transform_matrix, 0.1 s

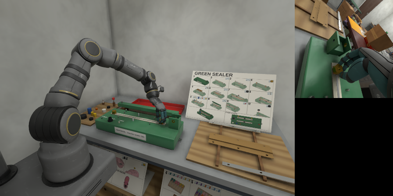R 441 -165 82, -1 -1 -100, -64 -77 1, 7, tips 4 31 102, 21 53 106, 5 48 104. Base. Camera -162 -403 437, 84 43 -34, 44 -90 -3
matrix: 0.772 -0.636 -0.010 0.441 -0.636 -0.772 -0.010 -0.165 -0.001 0.014 -1.000 0.082; gripper: 0.007; thumb: 0.004 0.031 0.102; index: 0.021 0.053 0.106; middle: 0.005 0.048 0.104
base: 0.000 0.000 0.000

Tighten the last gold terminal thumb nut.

matrix: 0.807 -0.590 0.001 0.446 -0.590 -0.807 -0.003 -0.166 0.003 0.002 -1.000 0.082; gripper: 0.013; thumb: 0.013 0.024 0.104; index: 0.021 0.056 0.105; middle: 0.005 0.057 0.105
